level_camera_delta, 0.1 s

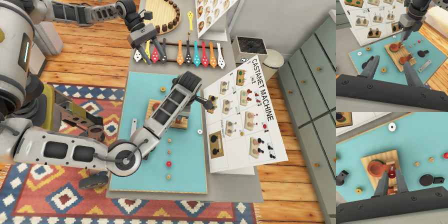R 103 637 334, 0 100 0, -13 0 -99, 19. L -7 532 536, 57 57 -59, -72 0 -69, 61. Base. Camera 745, 7 88 47, 100 -8 0

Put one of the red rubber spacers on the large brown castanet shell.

R500503501500500500495 L500500500 B500500500
